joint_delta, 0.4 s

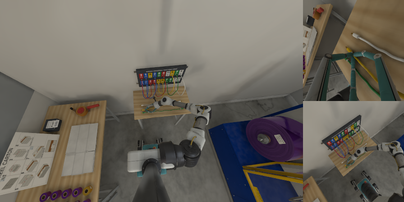R joints 61 43 -103 83 -50 33 -87, 497 13 12, 0 73 -68, 0 -68 -73, 2, tips 0 -7 198, 7 2 196, -7 3 196. Torso joints 433. Base. Camera 45 -14 1137, 44 -4 -90, -9 -100 0

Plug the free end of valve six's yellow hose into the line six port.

R543532497545485517543508t500499501i481491491m518491492 B500500500
